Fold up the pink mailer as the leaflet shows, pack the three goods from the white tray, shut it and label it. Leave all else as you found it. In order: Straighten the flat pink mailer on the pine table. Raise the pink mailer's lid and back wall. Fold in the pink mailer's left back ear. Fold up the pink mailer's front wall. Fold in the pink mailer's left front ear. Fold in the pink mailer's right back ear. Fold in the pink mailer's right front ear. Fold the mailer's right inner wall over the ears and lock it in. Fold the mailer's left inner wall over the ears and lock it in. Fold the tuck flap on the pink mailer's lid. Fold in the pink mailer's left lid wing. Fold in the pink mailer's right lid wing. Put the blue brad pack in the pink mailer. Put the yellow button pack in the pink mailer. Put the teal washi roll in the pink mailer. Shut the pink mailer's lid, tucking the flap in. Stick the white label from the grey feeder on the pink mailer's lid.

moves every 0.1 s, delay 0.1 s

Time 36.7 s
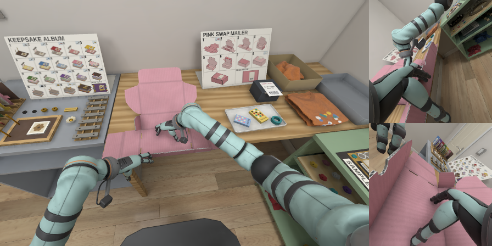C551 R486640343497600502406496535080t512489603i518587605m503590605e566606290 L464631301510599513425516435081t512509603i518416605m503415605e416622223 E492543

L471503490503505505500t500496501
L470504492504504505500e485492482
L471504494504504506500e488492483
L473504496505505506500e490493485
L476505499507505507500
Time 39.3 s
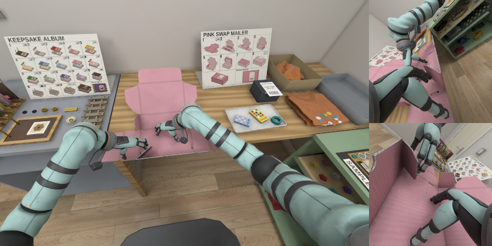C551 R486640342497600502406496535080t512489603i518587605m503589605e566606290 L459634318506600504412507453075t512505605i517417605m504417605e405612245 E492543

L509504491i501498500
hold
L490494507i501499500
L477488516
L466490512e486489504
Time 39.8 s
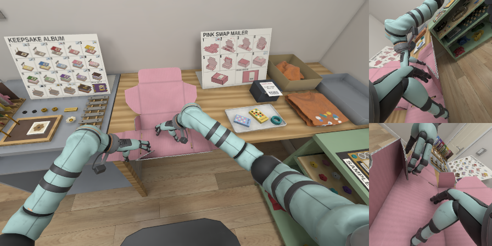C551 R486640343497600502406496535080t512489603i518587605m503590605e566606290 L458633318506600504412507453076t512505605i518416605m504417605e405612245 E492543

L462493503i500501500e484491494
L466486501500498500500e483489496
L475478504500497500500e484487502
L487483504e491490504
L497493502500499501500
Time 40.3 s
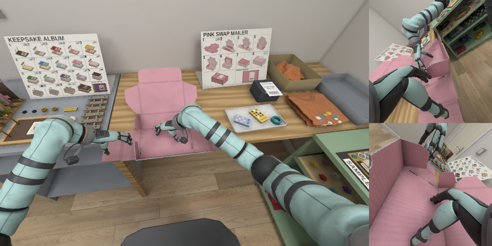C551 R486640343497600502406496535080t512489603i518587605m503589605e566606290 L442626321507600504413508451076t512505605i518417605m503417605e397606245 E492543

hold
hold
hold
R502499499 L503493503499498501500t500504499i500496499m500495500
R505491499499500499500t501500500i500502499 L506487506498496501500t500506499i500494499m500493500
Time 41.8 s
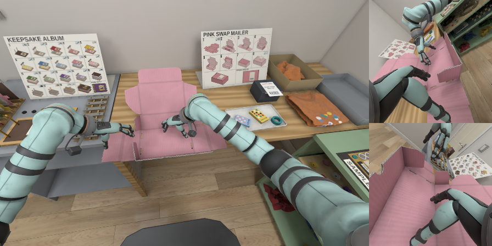C551 R495632342504600499406504535080t513487602i517587605m503592604e573602292 L444619324503600502417504445081t512510603i518411604m503410605e395602250 E492543

hold
R501499499
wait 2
R522495501t500506502i500496501m500496501 L517498504500499500500
R543491503 L534497510e519505521
R551490505499500500500t500506502m500496501 L542497513500499500500e525505526
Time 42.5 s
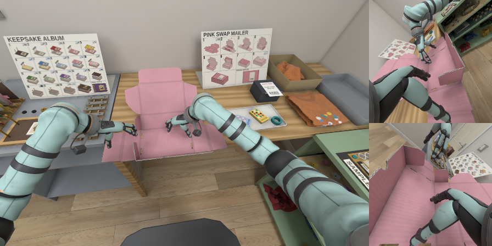C551 R505630343504600499407504535080t513491604i517582606m503589605e581601291 L452619326503600502417504444081t512510603i518411604m503410605e399602254 E492543

R552490507t500505501m500495501 L542497514500498500500e526503525
R549489510500501501500t500504501m500497500 L539498515e526502524
R546489514502503503500t500518503i500494501m500493501 L537499515500499500500e527501523
R542490523502504505500t500500499i500503499m500498500 L536501517e529500522
R537491531503505506500t500511501i500499500m500496500 L534505518501499500500
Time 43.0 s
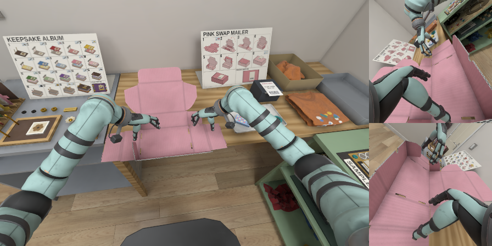C551 R530625350499600500408499538063t513503607i517575608m503582606e596597287 L472619335503600501418503443081t512510603i518411604m503410605e413603267 E492543

R527494539503505506500t500492498i501510498m500501500 L528516515
R517499544502504505500t500499500i500506499m500499500 L521526511
R506510545501501501500t500492499i501506498m500502500 L512534506
R497519540500498498500t500495499 L504536501
R495514522i500501499 L500528499
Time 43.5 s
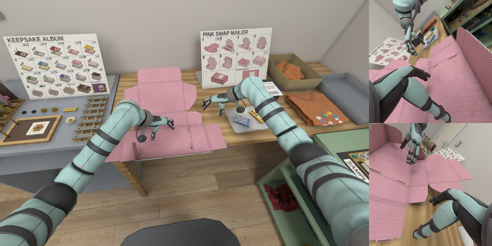C551 R538627371492600502410492542071t513498605i518582606m503582606e590593293 L482632341502600501419503442081t512510603i518411604m503410605e422606269 E492543

L499518498
R499498499 L500512498
L500511498
R499499499 L499509499
R498500500
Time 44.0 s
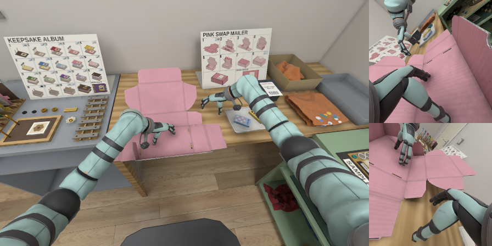C551 R538630376493600503409493541075t513495605i518583605m503583605e584591298 L483640341503600503419504442081t511512603i518411604m503411605e424609267 E492543

Lt502498501
hold
Lt502497501
L498508498t502497501m501498501
R499498500
R498498501
Lt503496501
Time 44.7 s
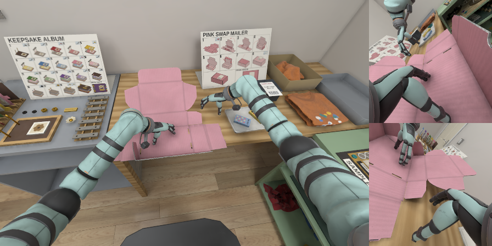C551 R537630376493600503409493541075t513495605i518583605m503583605e583591299 L483640342503600503419504442081t512512603i518411604m503411605e424609267 E492543

hold
Lt503496502m501498501
hold
Lt503495502
R500500500
R494508499
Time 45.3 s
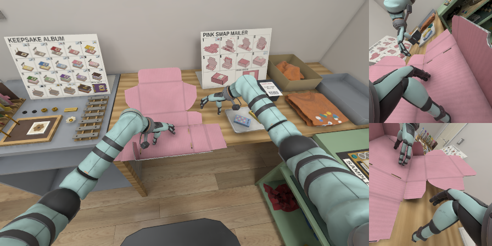C551 R537630376494600503409493541075t513495605i518583605m503583605e583591299 L483640342503600503419504442081t512511603i518411604m504411605e424609267 E492543

R488518497 Lt503495501
R487520494
R490515491
R499504485 Lt503494502m500498500
R507491479500499500500
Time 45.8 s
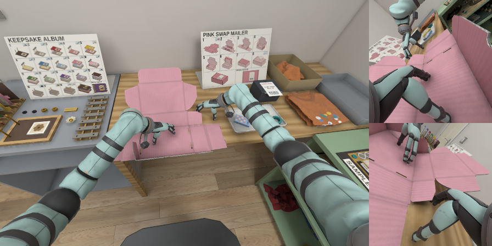C551 R533638372494600503409493542075t513495605i517583605m503583605e583596295 L483640341503600503419504442081t513511603i518411604m504410605e425608267 E492543

R507485472500497500500e521509483 Lt503494501
R499483467500494500500
R487484469500491500500 Lt503493501
R476487473499490500500i501500500
R467492481499490501500 Lt504494501
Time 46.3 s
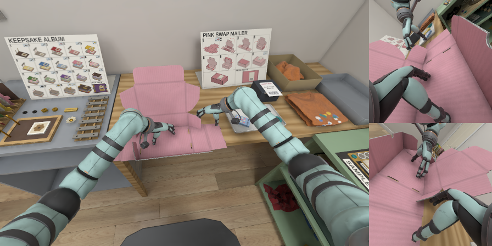C551 R529630356494600503405493531075t513495605i517582606m503583605e590599289 L482640342502600502419503442081t512511603i518411604m503409605e424608268 E492543

R462498490499490500500 Lt504495501
R464503498500493500500
R469507504 Lt503497501
R477510507 Lt501494502i500505502m500503501
R485510507 Lt500488503i499509503m500506501
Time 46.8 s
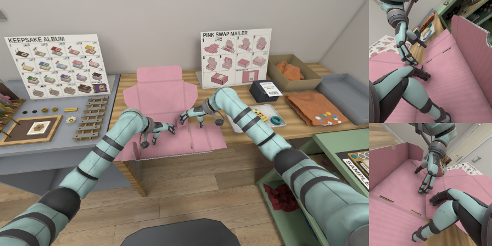C551 R512633355493600502403493521074t513495605i518583605m503582606e579600293 L483640342502600502419503442081t513512602i518411604m504410605e425608268 E492543

R491507506 Lt500482504i499512503m500507501
R497503504m500502499 Lt501483504i499507502m500506501
R511493497500500500500 Lt501487503i500501500m500504501
R527481490 Lt501490503i500497499m500503501
R540483491 Lt501493502i500496499m500502501
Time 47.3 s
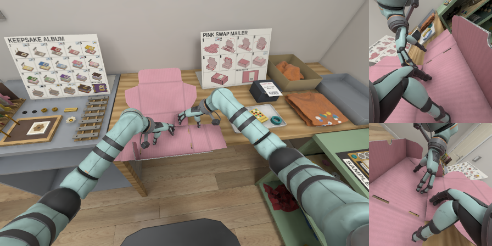C551 R513632355493600502403493521075t513495605i518583605m504584605e578599294 L483640342503600502419504442081t512511603i517419607m503411605e425608268 E492543

R547491496500501500500 Lt501494502i500495499m500501501
R541494484499503501500m500499501e533504478 Lt501496502
R530493464500505501500 Lt501497501i501496499
R528493455501504501500
R532495456502503501500 Lt501497501i500497499
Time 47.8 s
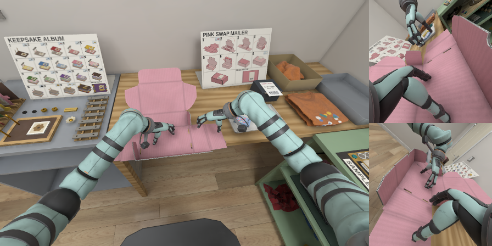C551 R533627344492600504404491526075t513495605i518583605m503584605e597600283 L483640341503600503419504442081t512511603i517415606m503411605e424609267 E492543

R532498457504501500500e534502453 Li500498499m501500500
R530500456506500499500e529503449 Lt501498501
R522507453509500498500e522506443
R511515451511500497500e511511438 Li500497499
R492520461512500496500e492520449
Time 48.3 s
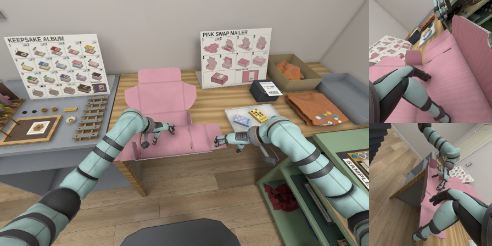C551 R548629320493598517404489527075t513495605i518583605m503583606e614602255 L483640342503600503419504442081t511512603i518415605m503411604e424608267 E492543

R475523477512500496500e476527466
R477516490508500497500e478520483 Lm501500501
R489505496
hold
R500499500
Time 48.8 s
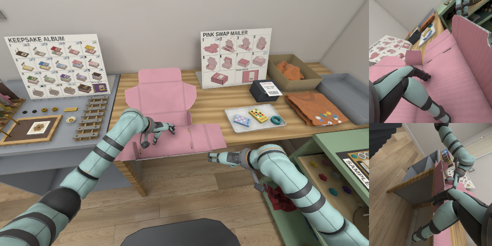C551 R541636311498595531404490525075t513495605i518583605m503583606e608612238 L483640342503600503419504442081t512512603i517413605m503411604e425608268 E492543

hold
hold
R499506511502499500500
R498512522504499501500
R497506526
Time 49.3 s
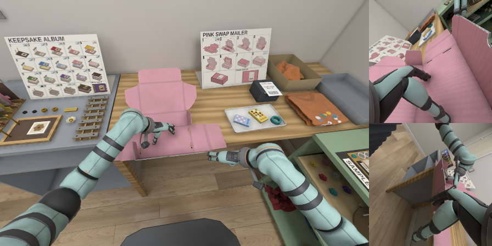C551 R541639315498595533404489524075t513495605i518583605m503583606e607612240 L483640342503600503419504442081t511512603i517413605m503411604e424608268 E492543

R495497527500499502500
R490493529497498505500e492500531
R484492529494497507500e488499536
R477491524489496505500m499500499
R472490517485496502500
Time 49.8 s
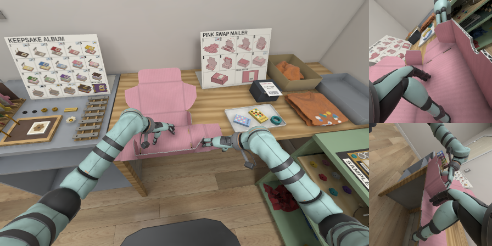C551 R533637330488596524404483521075t513495605i518583605m504582606e601612259 L483640342503600503419504442081t512512603i517413605m503411604e424609268 E492543

R469486505484497498500m499501499
R468484494485499495500
R470491487490500495500
R472499483495500498500
R479504483e488509498
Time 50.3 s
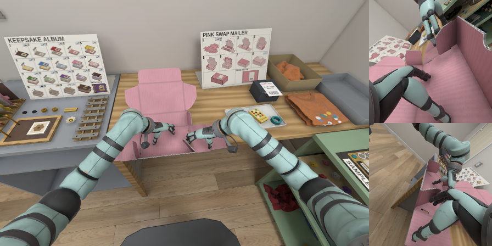C551 R518633327493600502403493521074t513495605i518581606m503583605e595608275 L483640342503600503419504442081t512512603i518413605m503411604e425609267 E492543

R487505485i500503500m501500501e492510493
R493504489500500500500e496506494
R498502495i500502499
R510494510
R523487523
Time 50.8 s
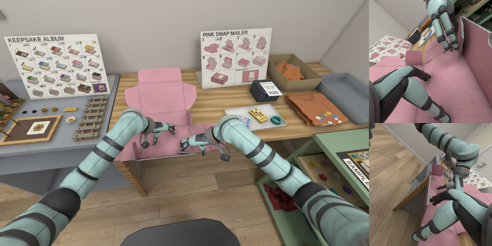C551 R515635323493600502403493521076t513495605i517584605m504583606e593610273 L483640342503600503419504442081t512512603i517413605m503411604e424609268 E492543

R536489521i501500500
R542495512500500502500i500499500e523491490
R538500504501501508500e519501476
R530503498503502514500e514509466
R522504492504502516500
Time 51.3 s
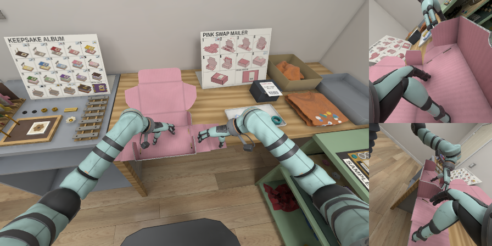C551 R535632329481598504404481522075t513495605i518583605m504583606e604607266 L483640342503600503419504442081t512512603i518413605m503411604e424609267 E492543

R515504489504502515500
R508502493503502510500
hold
hold
hold
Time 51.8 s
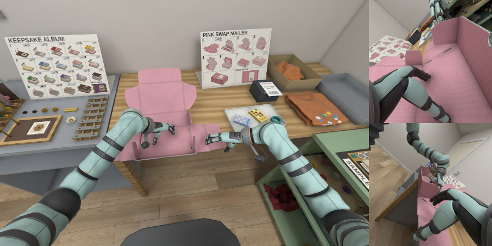C551 R539633327466594509409465523075t513495605i517583605m504583606e605610255 L483640342503600503419504442081t512512603i517413605m503411604e424609268 E492543

hold
hold
R508508488502502506500t500495499i500505500m500506500
R516517477504505513500t500489496i500511497m500511497
R515524476505507516500t500485493i500515493m500516493
R509529482505507516500t502483490i500515490m500515491
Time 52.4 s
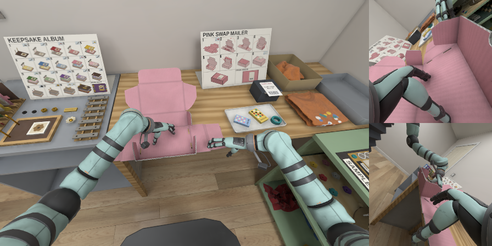C551 R543638321455588514416453526080t513489603i518591604m504590604e603615240 L483640342503600503419504442081t512512603i517413605m503411604e424609268 E492543

R503533489505507514500t499488492m500512492
R498534494505507513500t499493495
R494533497504506510500t499498498m500503498
R492530500503506506500
R491521509501505503500
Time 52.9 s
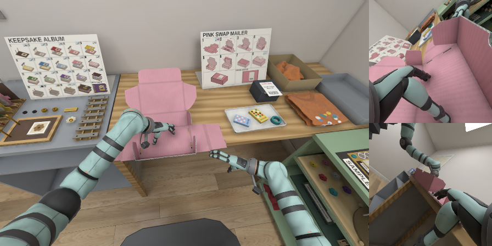C551 R542655317438573528433432530080t512474594i518604594m504604596e587623230 L483640342503600503419504442081t512512603i517413605m503411604e424609268 E492543

R492510517500504501500
R494499516500503500500
R496490510500502499500
R498484506e500500500
R499480504m499501500
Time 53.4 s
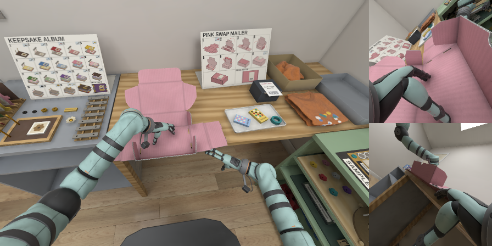C551 R539658323438572532437430534080t512475594i518604594m504604596e584624234 L483640342503600503419504442081t512512603i517413605m503411604e424609268 E492543

R499478508498501496500m498501500
R498477512496502492500
R497476510494500489500m498501499
R497478506493499487500
R498486503495499491500m499502499
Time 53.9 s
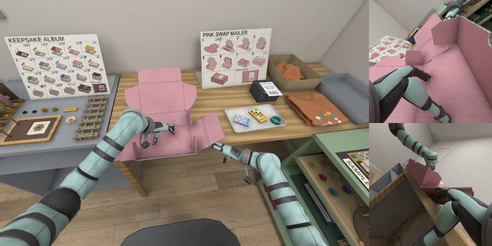C551 R539647327447580529430440538080t512475594i518604594m503604596e590622237 L483640342503600503419504442081t512512603i517413605m503411604e424609268 E492543

hold
hold
hold
R495487504497497494500t500503503i500496503m501494504
R491475508494493488500t500509506i500490507m501488508
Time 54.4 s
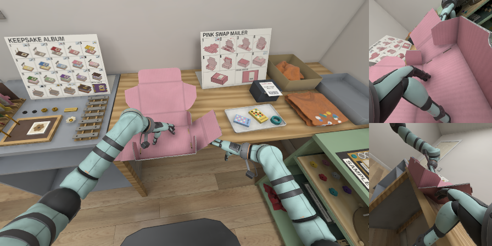C551 R538644328454585524424448540080t512475594i518604594m502605596e596619243 L483640342503600503419504442081t512512603i517413605m503411604e424609268 E492543

R490474510494491487500t500510506i500490507m501487508
R490478510495490487500t500509505i500490507m501489506
R488480509496488488500i500496503
R487482509496487490500t500504502i500496502
R485486507497489492500t500503502
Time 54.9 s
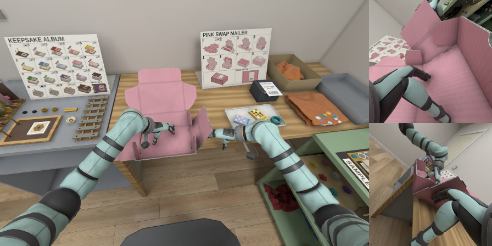C551 R534633332471595510409470529080t512485601i517591603m504590605e602611261 L483640342503600503419504442081t512512603i517413605m503411604e424609268 E492543

R483489505498492494500t500505501i500492503m500496501
R483493502499495496500t501520503i500484504m500492501e489497518
R486496500500498498500t501528503i500482504m500490501
R503501498501503503500t500497500i500506498m500506499
R521507496502508509500m500511498
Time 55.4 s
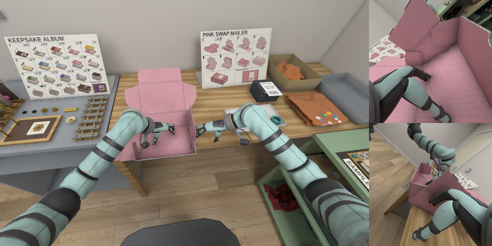C551 R527628334480598504404480518064t513502605i517576608m503581606e599606274 L483640342503600503419504442081t512512603i517413605m503411604e424609267 E492543

R527513493503509511500m500513498
R525517491504508511500m500509498
R519518484503507509500
R514516476502505506500m500501500
R511510467500503501500m500497501e504505460
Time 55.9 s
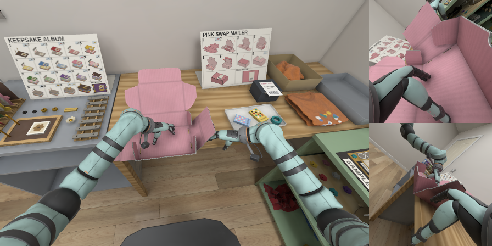C551 R538636330464592512412462530080t512490603i517586605m503594604e603613254 L483640342503600503419504442081t511512603i517413605m503411604e424609267 E492543

R508503463499501498500m500496501e508500465
R504500476m500496501e507497479
R501500492499499499500e503498495
hold
hold
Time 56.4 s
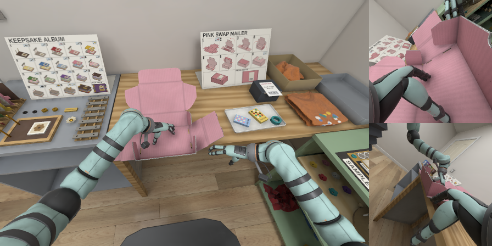C551 R542639317464592513413462532080t512490603i517587605m503590605e605613240 L483640342503600503419504442081t511512603i517413605m503411604e424609268 E492543

hold
hold
R495493487498500494500 L498502499t501498501
R491488476497501490500 L498497499i500498499m500499500
R493491481498501493500 L498497498t501500500i500497499
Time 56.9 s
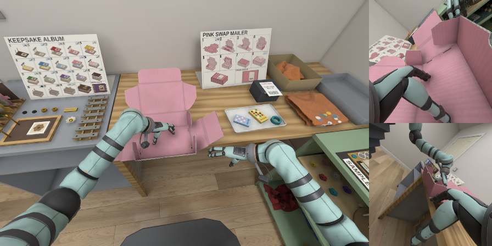C551 R541637313470595511411468533080t512490603i517587605m503590605e607612239 L482640342502600502419503442081t512511603i517413605m503411605e424608267 E492543

R497496492 Lm500499500
Lm500499500
L500498499
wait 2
R499499499 L499498499
R499499498 L498498498
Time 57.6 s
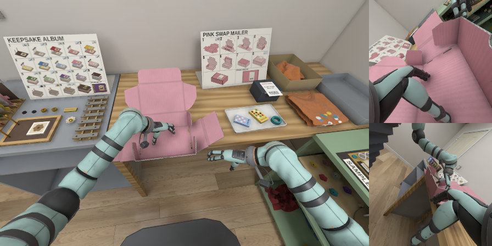C551 R540636309474596510410472534080t512490603i517587605m503590605e609611237 L482639341503600502419503442081t513511603i518410604m503410605e424608267 E492543

hold
hold
hold
R486495489498499496500 L497478504497505498500t500495502i500506502m500505501e499491512
R473492479497500492500e493505509 L492459507494510496500t500489502i500511502m500511501e495478524
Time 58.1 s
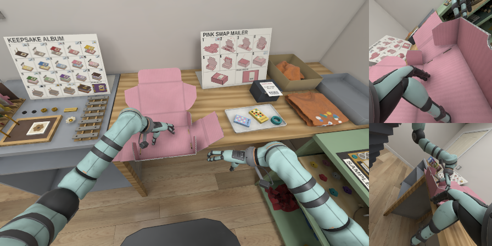C551 R539636308474596509410473534080t512490603i517587605m503590605e609611237 L482638341503600501418503443081t513511603i518410604m503410605e424608267 E492543

R465493480499501493500e484511508 L482458504492512496500t500489501i500512501m500511500e489473524
R462496485500502495500e476516508 L472465500490513497500t500489501i500511500m500512500
R461501489502504497500 L464475496490513498500t500491500i500509499m500511500
R461504493504505499500 L461484495491513498500i500509500m500511500
R460505494504505501500 L466491497495510498500t500497498i500504500m500505500
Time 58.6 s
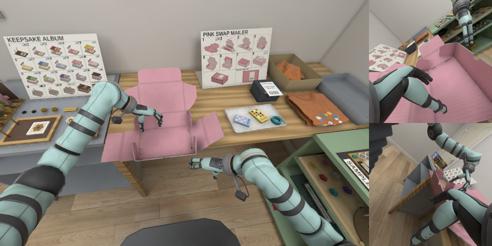C551 R520635300485598510409482538080t512490603i517587605m503590606e599617240 L469620341507598484407501463057t513496606i517427605m503426605e417595277 E492543

R460505495504505501500e459517491 L474496499499507499500t500494499i500504500m500504500
R461502495504504500500e458514494 L479499501500507499500t500492500i500507499m500504499
R461500495e461510499 L480502502500507499500t500499500i500502500m500502500
R460498496501501500500e467507508 L485507505500506499500t500497500i500502500m500501500
R460497497e477503520 L490512507500505499500t500499500i500498500
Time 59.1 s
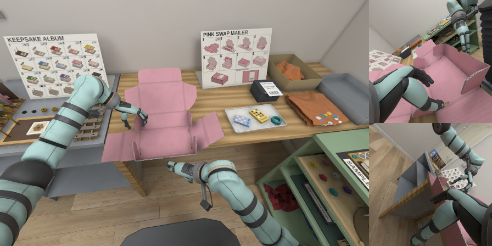C551 R498637298486598517412480543080t512490603i517587605m503590606e578626237 L456620342508598481403503477044t513490605i517434605m503433605e412590279 E492543

R461496497e483500529 L496518507
R464496497e485498530 L499521505
R479497498e491498519 L500513501
L500503499
R500498498
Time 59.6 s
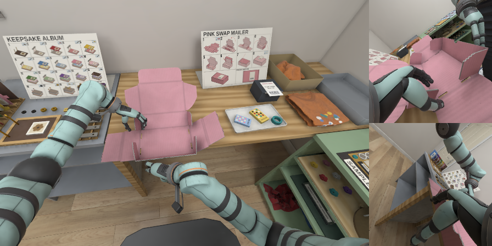C551 R482636297486598517412480543080t512490603i517587605m503590605e568626249 L454628345508598480402504480044t513489605i517433605m503432605e416590280 E492543

hold
hold
hold
R501499500
R502499500
R502499500
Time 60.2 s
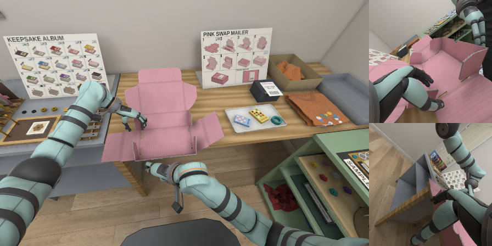C551 R482636297486597517412479543080t512490603i517587605m503590606e568626249 L454628345508598480402504480044t513489605i517433605m503432605e416590280 E492543

hold
hold
L500502501t500497500i500502500m500503500
L500504502t500495500i500505500m500505500
L501502501501501500500t500495500m500505500
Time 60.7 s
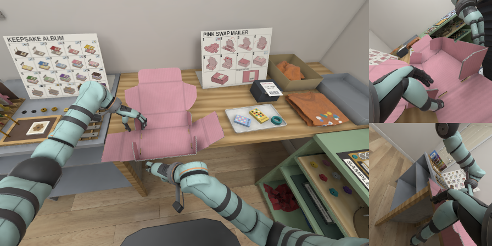C551 R482636298486597517412479543080t512490603i517587605m503590606e568626249 L454629345508598480402504480043t513488605i517433605m503433605e417590281 E492543

Lt500495500i500505500m500505500
Lt500496500i500504500m500505500
Lt500496500i500504500m500505500
Lt500496500i500504500m500505500
Lt500495500i500504500m500505500
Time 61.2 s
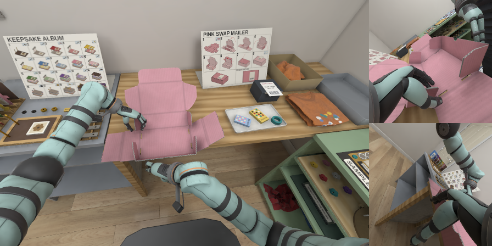C551 R482636298486597517412479543080t512490603i517587605m503590606e568626249 L454630346507598481402504481029t513482605i517440605m503441605e417590281 E492543

Lt500495500i500504500m500505500
Lt500495500i500504500m500505500
Lt500495500i500504500m500505500
Lt500495500i500504500m500505500
Lt500495500i500504500m500505500
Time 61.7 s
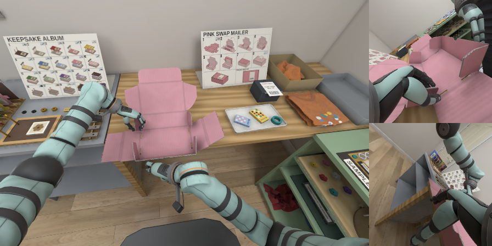C551 R482636298486597517412479543080t512490603i517587605m503590606e568626249 L454630346507598481402504481016t513475605i517446605m503448605e417590281 E492543

Lt500495500i500504500m500505500
Lt500495500i500504500m500505500
Lt500494500i500504500m500505500
Lt500496500i500505500m500501500
Lt500500499i500505500
